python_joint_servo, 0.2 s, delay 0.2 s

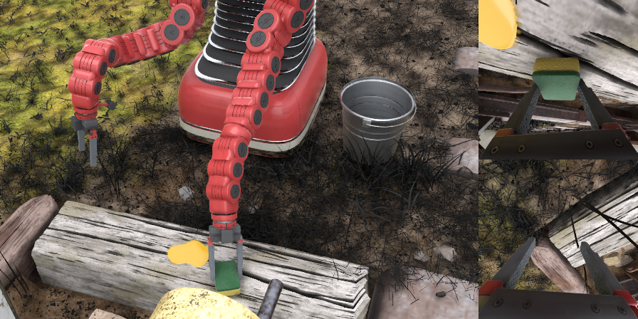R joints -4 9 32 23 59 -36 41, 584 -338 177, 20 -7 -98, 58 81 6, 80. L joints -27 18 13 4 -5 -13 45, 773 184 45, 55 22 -80, -49 87 -10, 62. Torso joints 18. Camera 1652 580 1342, -69 -27 -67, -35 94 -2
right.servo_j([-0.063, 0.164, 0.551, 0.407, 1.029, -0.631, 0.707])
right.gripper.move(0.080)
left.servo_j([-0.468, 0.307, 0.221, 0.068, -0.095, -0.229, 0.789])
left.gripper.move(0.062)
torso.move(0.018)

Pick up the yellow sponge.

left.gripper.move(0.057)
